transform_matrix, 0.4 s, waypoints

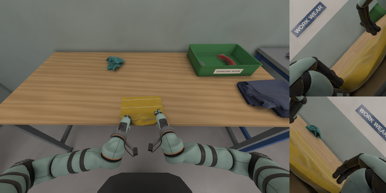R 425 -64 31, 54 8 -84, 83 12 54, 31, tips 13 16 105, 18 61 105, 4 59 106. L 412 79 23, 54 -8 -84, -83 11 -55, 1, tips 13 -29 106, 18 -43 106, 3 -43 106. Base. Head 0 42. Camera 151 0 544, 64 0 -77, 0 -100 0
right matrix: -0.140 0.831 0.538 0.425 0.990 0.117 0.078 -0.064 0.002 0.544 -0.839 0.031; gripper: 0.031; thumb: 0.013 0.016 0.105; index: 0.018 0.061 0.105; middle: 0.004 0.059 0.106
left matrix: -0.136 -0.829 0.542 0.412 -0.991 0.113 -0.077 0.079 0.003 -0.548 -0.837 0.023; gripper: 0.001; thumb: 0.013 -0.029 0.106; index: 0.018 -0.043 0.106; middle: 0.003 -0.043 0.106
base: 0.000 0.000 0.000
head: 0.001 0.735

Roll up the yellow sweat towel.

right matrix: -0.140 0.832 0.537 0.420 0.990 0.115 0.080 -0.065 0.005 0.543 -0.839 0.027; gripper: 0.017; thumb: 0.013 0.023 0.105; index: 0.018 0.053 0.105; middle: 0.004 0.050 0.106
left thumb: 0.015 -0.051 0.098; index: 0.016 -0.030 0.101; middle: 0.004 -0.036 0.103
head: 0.000 0.734
